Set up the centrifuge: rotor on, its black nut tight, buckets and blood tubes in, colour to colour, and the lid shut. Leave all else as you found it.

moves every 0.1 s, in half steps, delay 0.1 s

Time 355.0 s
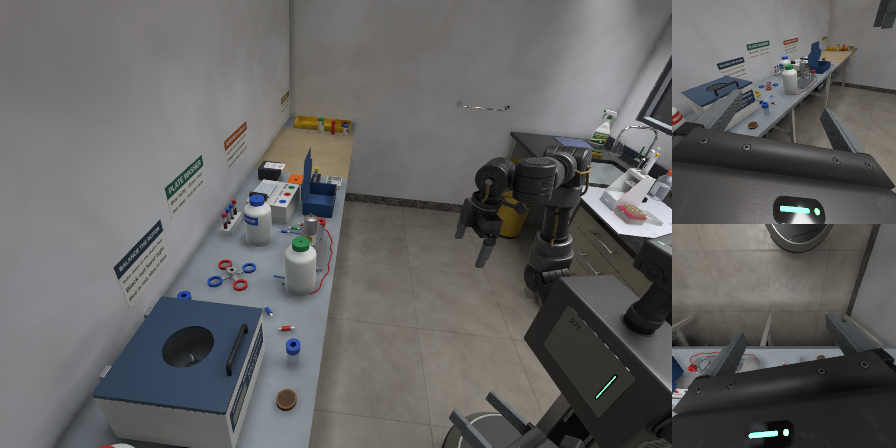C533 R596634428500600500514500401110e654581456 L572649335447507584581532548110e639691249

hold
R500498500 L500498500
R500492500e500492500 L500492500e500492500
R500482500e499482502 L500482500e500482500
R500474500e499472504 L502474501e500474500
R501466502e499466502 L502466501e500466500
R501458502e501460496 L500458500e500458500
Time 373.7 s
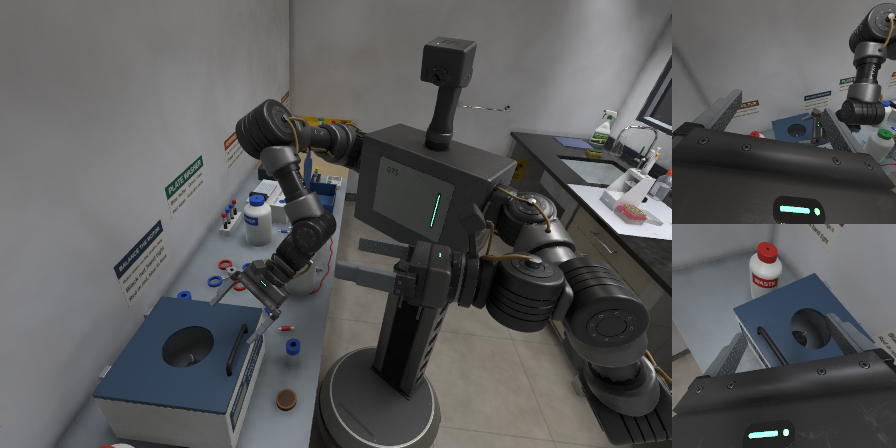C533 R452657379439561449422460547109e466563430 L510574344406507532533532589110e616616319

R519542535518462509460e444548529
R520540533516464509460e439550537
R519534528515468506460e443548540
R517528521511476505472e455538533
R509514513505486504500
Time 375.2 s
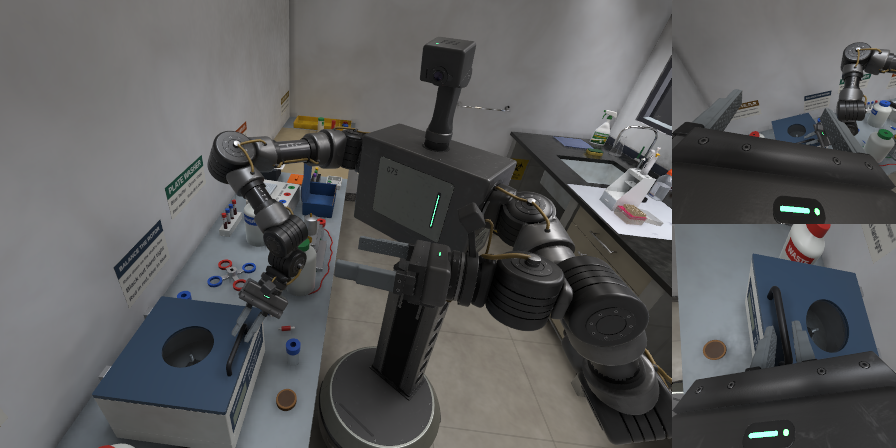C533 R453676383454566441415448508023e442588446 L509574344406507532533532589110e616616319

R493510490
R497504497
hold
R500500500500500500477
hold
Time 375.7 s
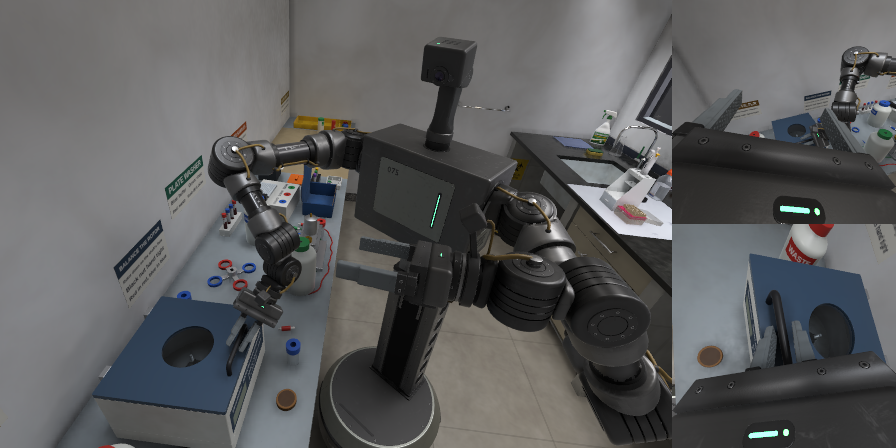C533 R451679380454566440415448508023e441591447 L510574344406507532533532589110e616616319

R502500501
hold
hold
hold
hold
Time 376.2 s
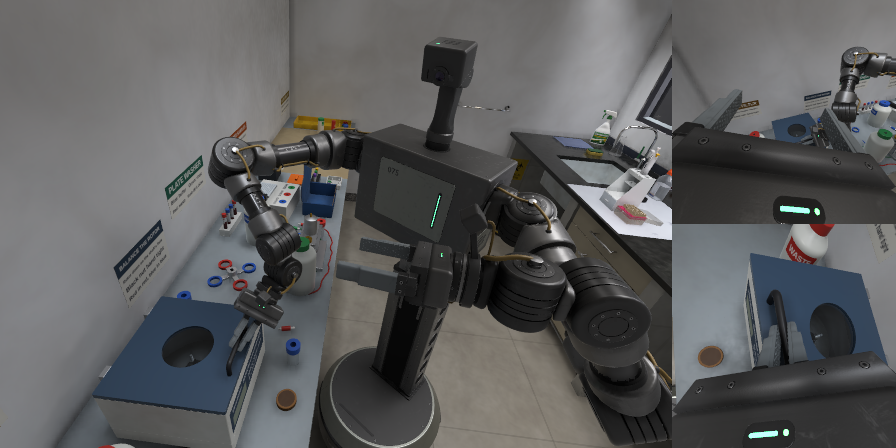C533 R451679379454566440415448508012e441591447 L510574344406507532533532589110e616616319

hold
R493472502
R487446502
R479416502499498502500
R470410502
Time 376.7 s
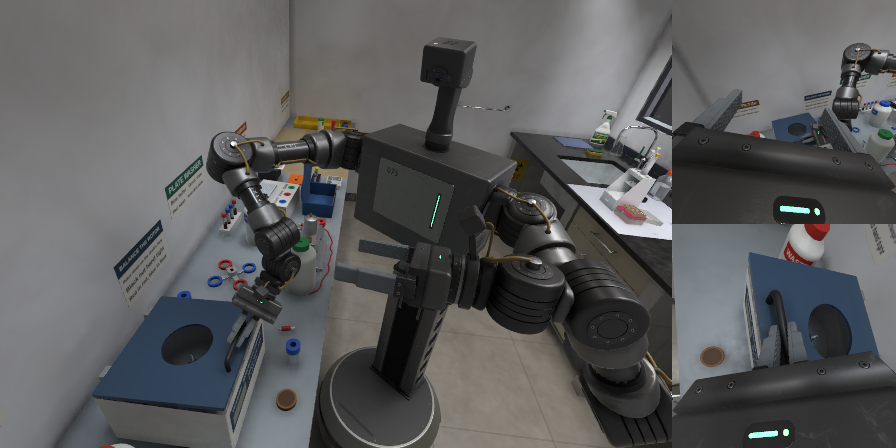C533 R450673380455567441414449508012e440588448 L510574343406507532533532589110e616616319

R463414504498498506500
R455412504e491432545
R449414504
R441416504501498504500
R434420504
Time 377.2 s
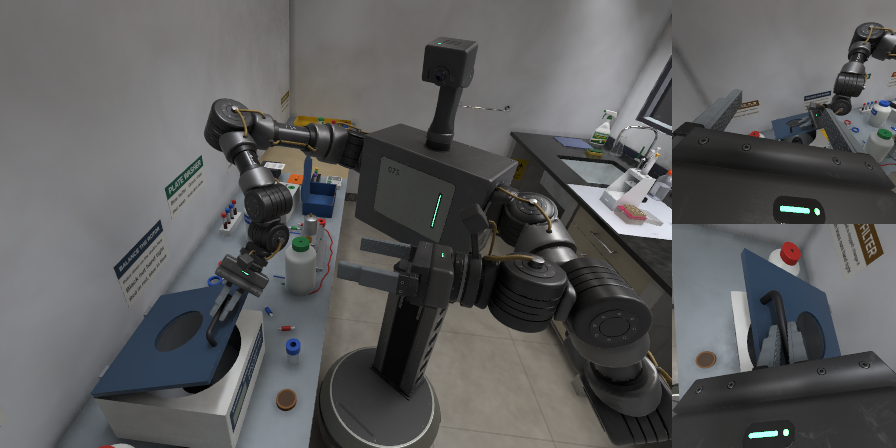C533 R442652380454566441415448509012e438571458 L510574344406507532533532589110e616616319

R430426505
R424434505
R419438506500498500500
R413444506501498498500
R410450507500498494500
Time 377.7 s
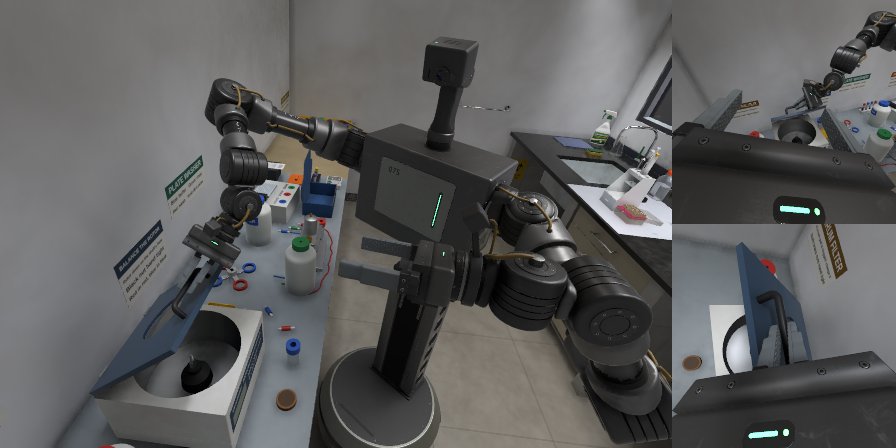C533 R427633382454566440415449508012e435563473 L511574344406507532533533589110e616616319

R407458506500498494500e489494551
R405464506500498492500
R402472507501498490500
R402478507500498485500
R402484507499498481500
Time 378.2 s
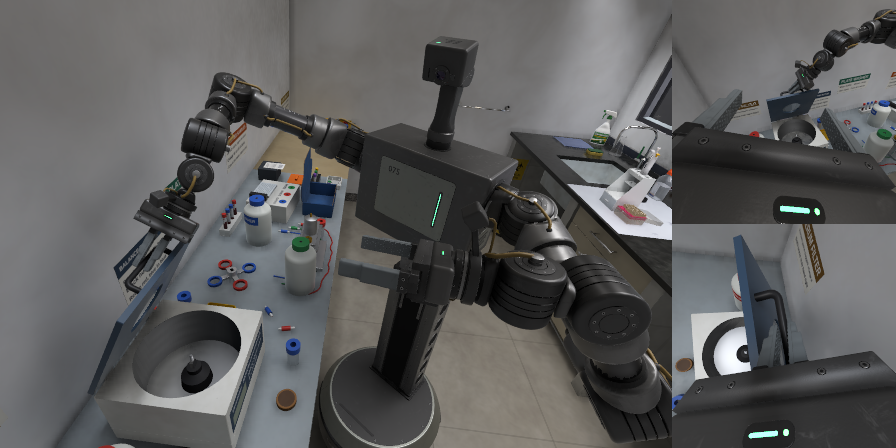C533 R406622384460569439411456509012e432562485 L511574344406507532533533589110e616616319

R405490506499500475500
R403496505498500472500
R405502506498500472500
R405510504498500472500
R412514503499500475500
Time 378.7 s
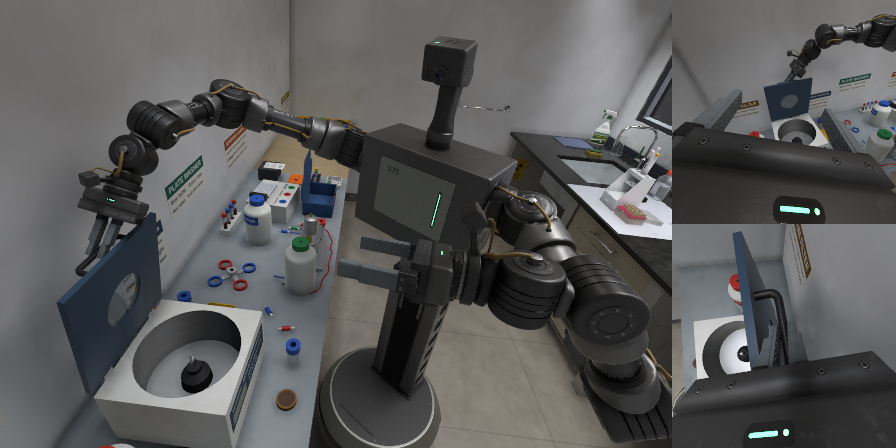C533 R381618386479575438402481509012e431567481 L510574344406507532533533589110e616616319

R439512501499500483500
hold
hold
hold
hold
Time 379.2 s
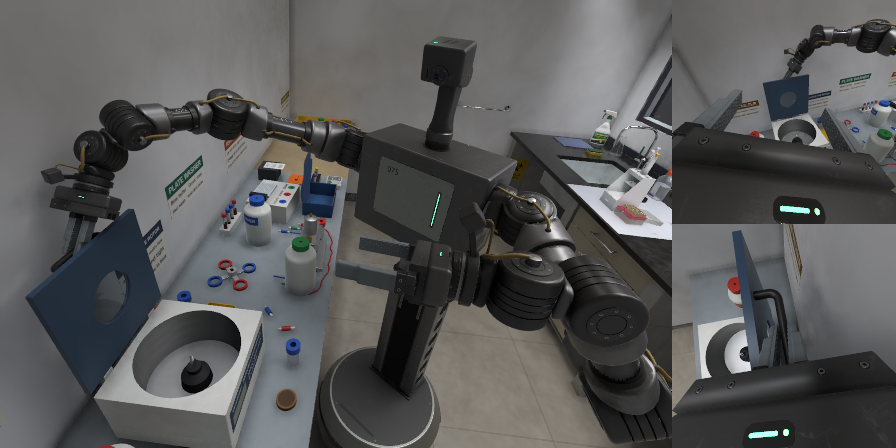C533 R373619387485576437401489510011e432569473 L510574344406507532533533589110e616616319

R499508496502498501511
hold
hold
hold
hold
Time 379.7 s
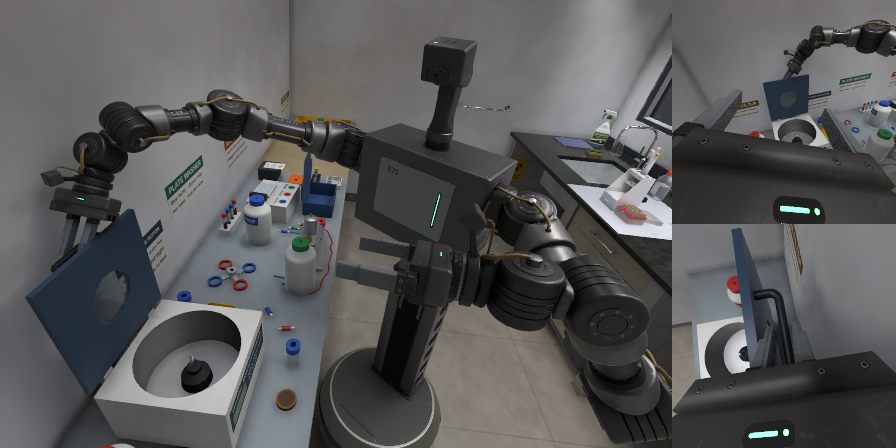C533 R373620386485577438401489509022e432570472 L510574344406507532533532589110e616616319

hold
hold
hold
hold
hold
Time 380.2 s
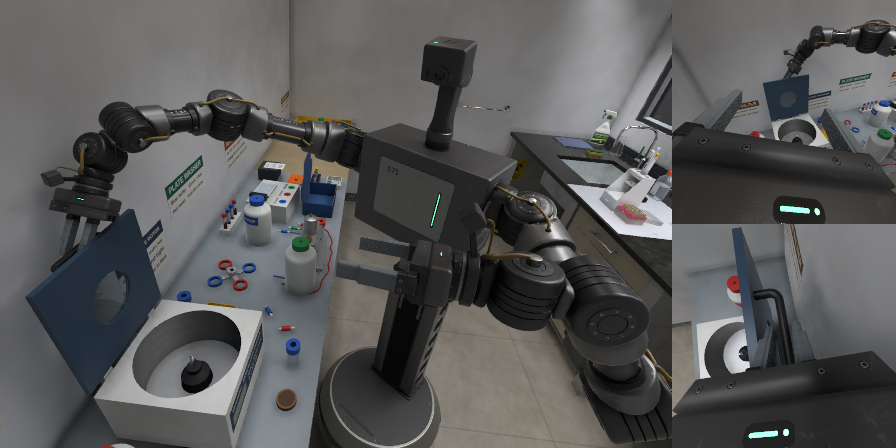C533 R373620386485577438401488509022e432570472 L510574344406507532533532589110e616616319

R500452500
R505408504
R524392519500502500500
R544414542501504498500
R561442563501504496500
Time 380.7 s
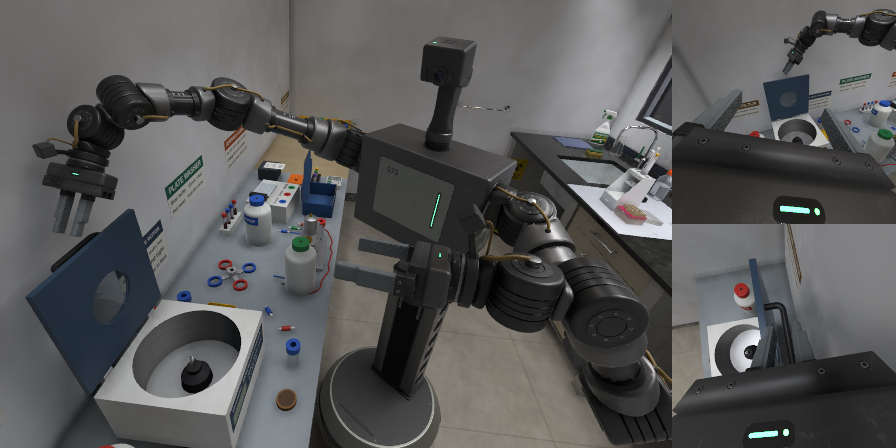C533 R376604388485577438401489510022e435562472 L510574343406507532533532589110e616616319

R571468579501504496500
R575490584501504496500
R576506582502504494500e494498621
R574530576502504494500
R568556566504504495500
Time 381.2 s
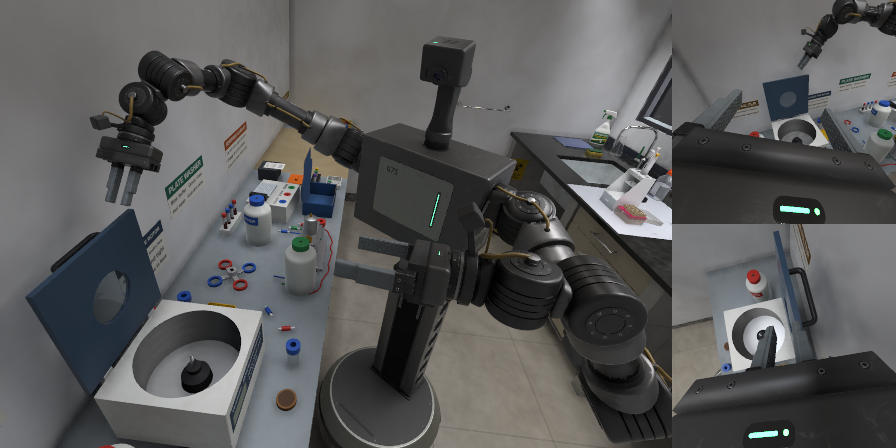C533 R393599407485578439401491514022e433556501 L510574344406507532533533589110e616616319

R556580558504504495500
R545596553502504494500
R534604547502504494500
R529606542
R525606534501502496500
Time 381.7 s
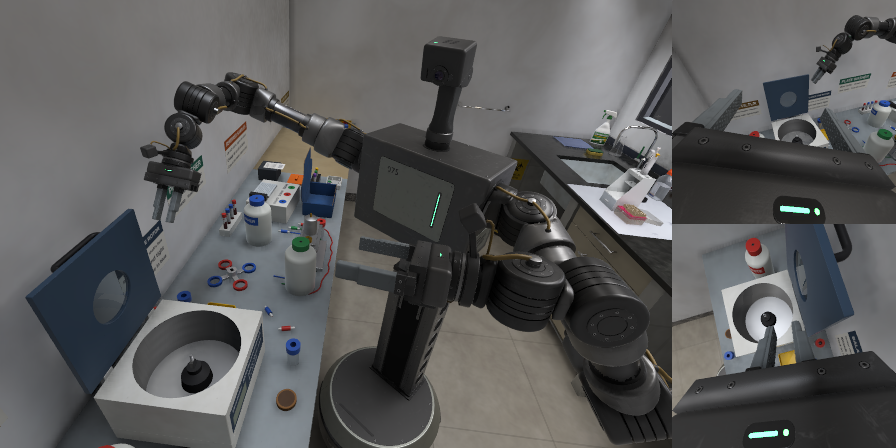C533 R406620421485579441402494517022e431567521 L510574344406507532533532589110e616616319

R525608530501504496500e495548530
R521608527
R519608526501502498500
R517610528501502498500
R515610527501502498500
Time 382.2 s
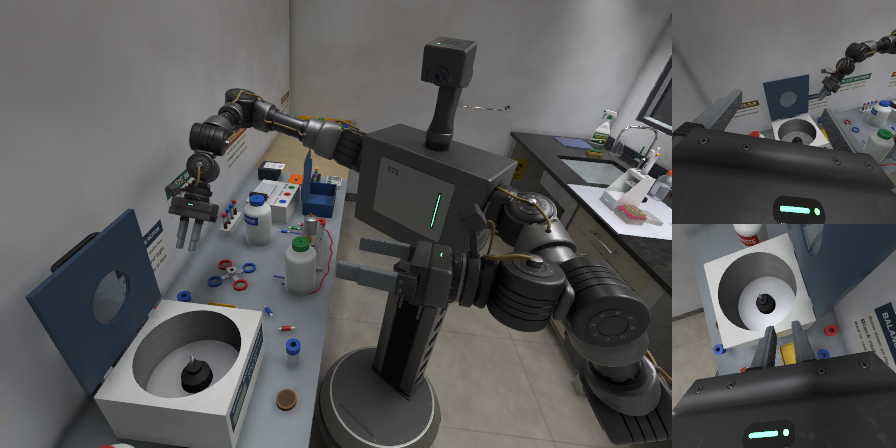C533 R411648428485580442402496520022e429580528 L510574344406507532533532589110e616616319

R514610523501502498500e496542505
R513612520501502496500
R511610520501502496500
R511612520501504498500
R510612522e497560497 Le500498500
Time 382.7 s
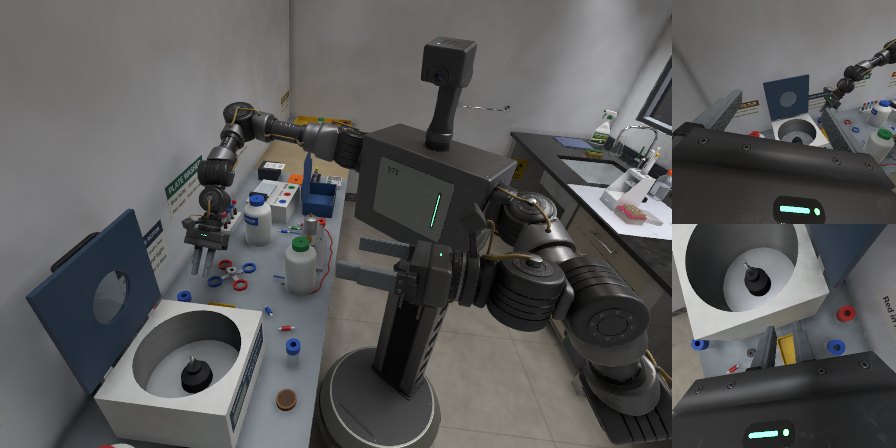C533 R414679434486581443402498522022e428595529 L510574344406507532533532589110e616616319

R511614520501502498500
R509612519501502498500
R508608517501502498500
R506594514
R505574510
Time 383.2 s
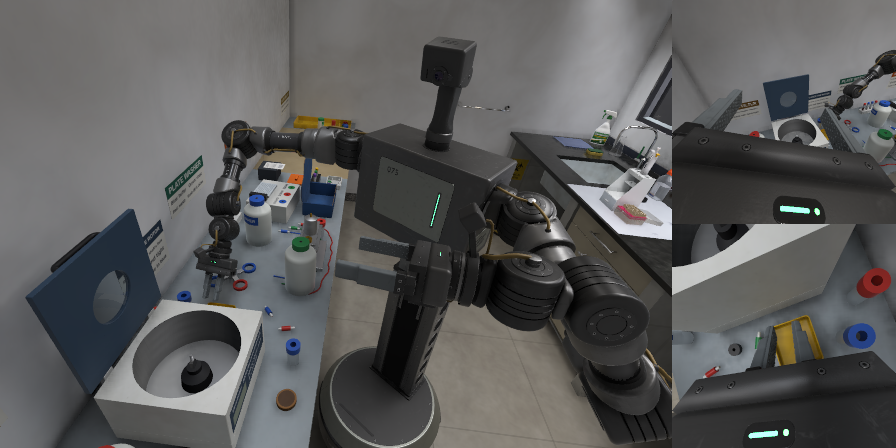C533 R416706438486582444403500524022e427609526 L510574344406507532533532589110e616616319

R504542507500502500500
hold
hold
hold
R500500500
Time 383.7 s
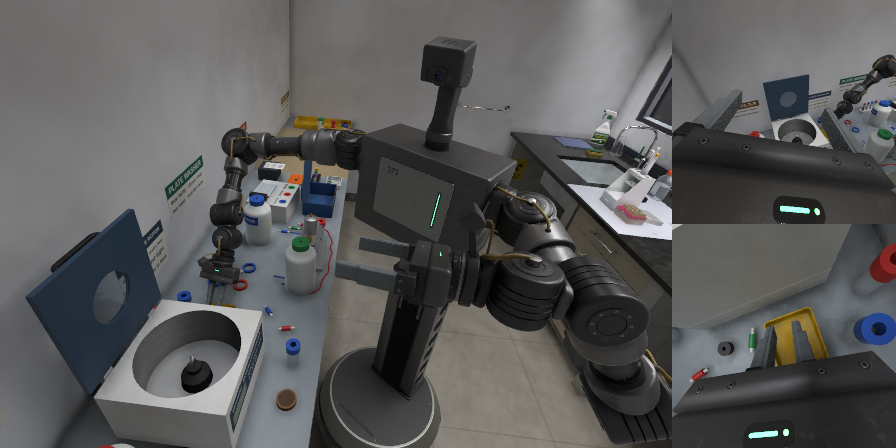C533 R417711439486582444403500525022e427612525 L510574344406507532533532589110e616616319

B500500496
B500500485
B500500468
R499500504 L497500503 B500500452
L494498507 B500500441
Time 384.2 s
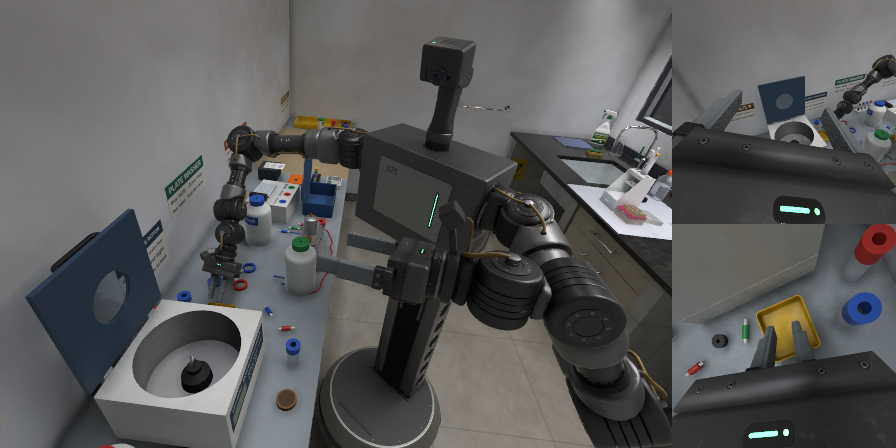C533 R415711449482582445405499531022e430612531 L502574348408507538538532587110e609616318

R498500506 B500500434
B500500432
L502500501 B500500434
L502500499 B500500440
B500500451
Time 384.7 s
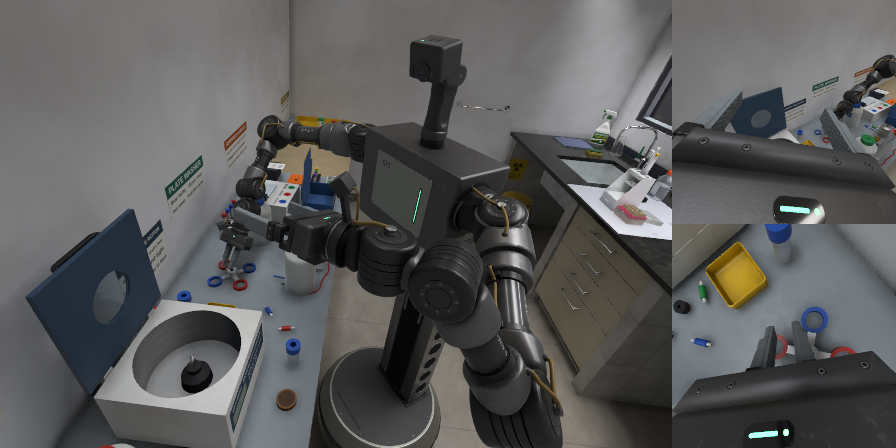C533 R415711491469582451415500553022e449612565 L474574371420507560558532574110e571616315

R501500498 B500500466
L503500497 B500500483
hold
R502498494
L504500495
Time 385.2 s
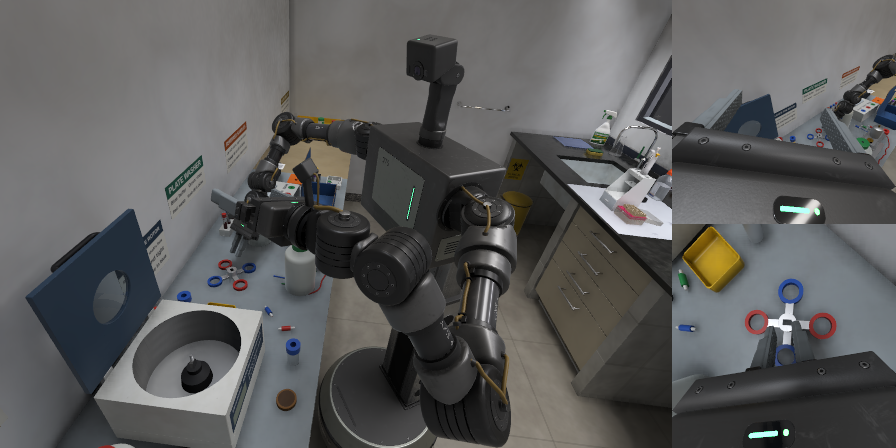C533 R418711505465582454420500560022e461612579 L466574380425507566565532569110e554616316

hold
hold
hold
R500500500
hold
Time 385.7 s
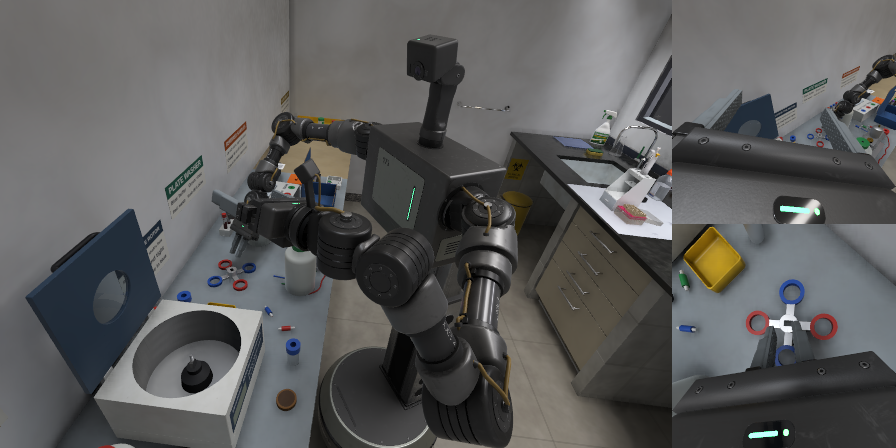C533 R418711504465582454420500560022e460612578 L466574380425507566564532569110e555616316

hold
hold
R500500500500500500540
R498498499500500500540
R499496498501500498540
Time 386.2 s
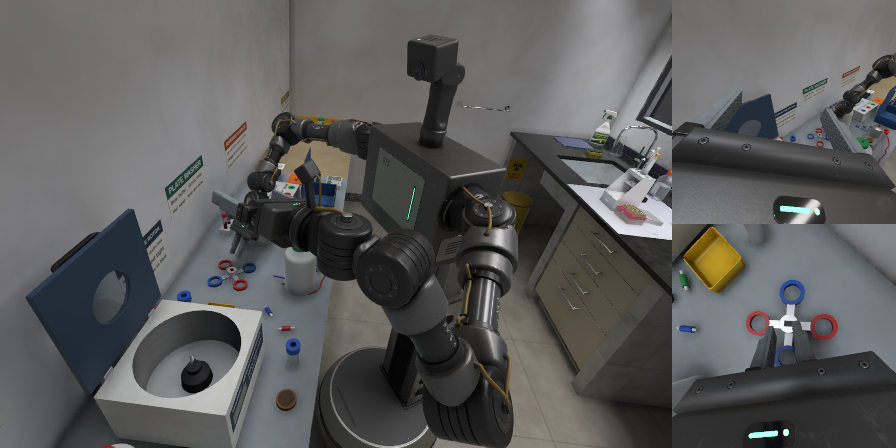C533 R417711504465582454420500560038e460612578 L466574380425507566564532569110e555616316

R499496498501498498528
hold
hold
hold
hold
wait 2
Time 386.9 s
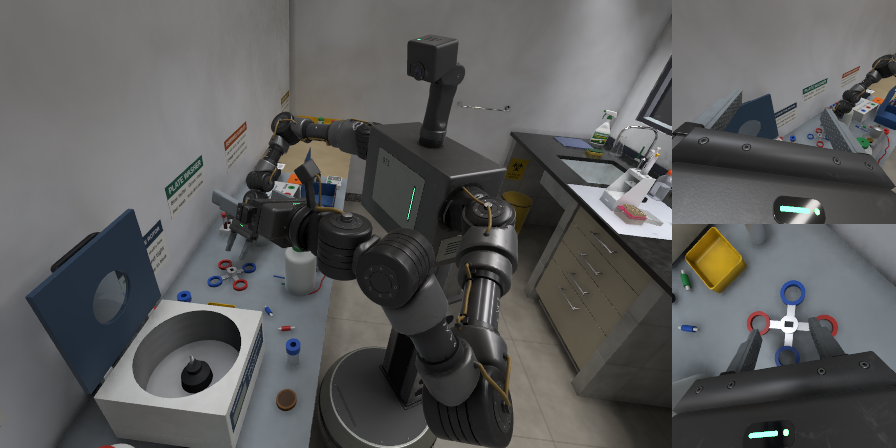C533 R417711504466582454420500559066e460611578 L466574380425507566564532569110e555616316

R492532491499502502500
R486564485
R484578485500502500500
R483568487500502500500
R489552488
R494538492
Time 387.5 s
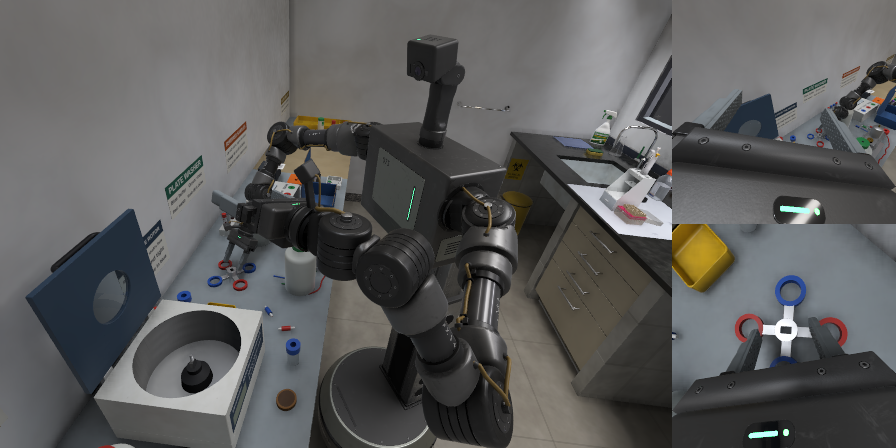C533 R414725501465582454420500561066e456622569 L466574380425507566564532569110e555616316

R497520495
hold
hold
R500500500500500500460
R500500500500500500460
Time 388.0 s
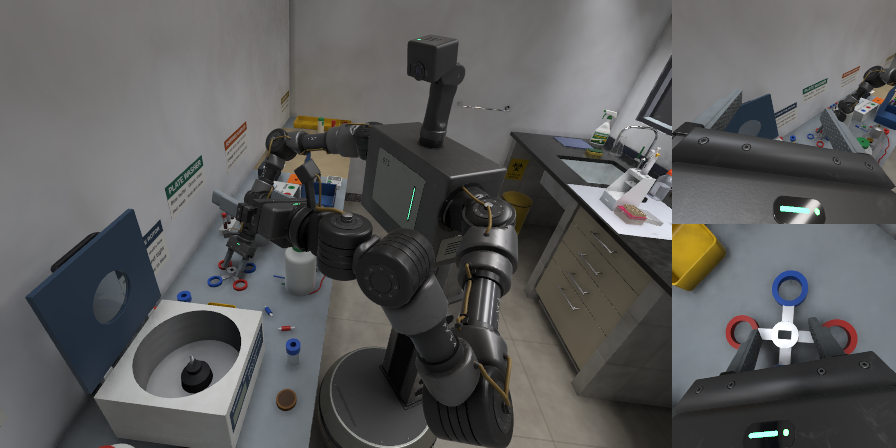C533 R413729500465582454421500561066e456624567 L466574380425507566564532569110e555616316

R500500500500500500460
hold
R502500501500500500460
R502500501500500500460
R500500500500500500465
hold
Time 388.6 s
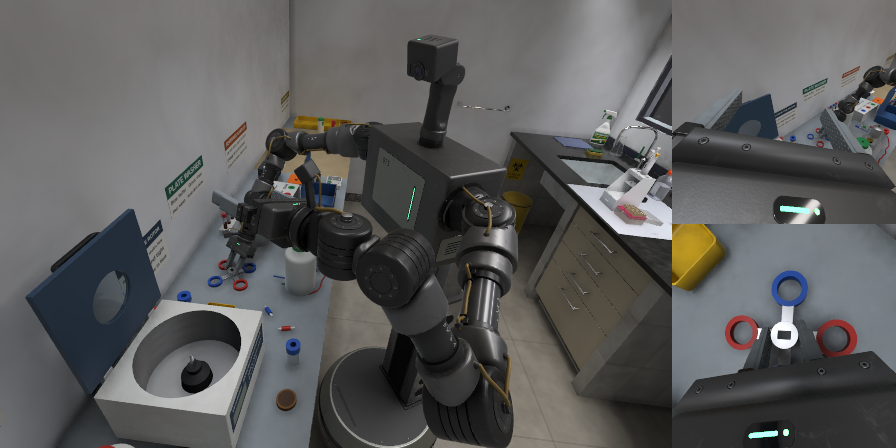C533 R413729500465582454421500561035e456624567 L466574380425507566564532569110e555616316

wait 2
R500480500
R502458501500502500500
R505428497500508500500e503454526
R512408493500516500500e506446531
R520400489500524500500e506446529
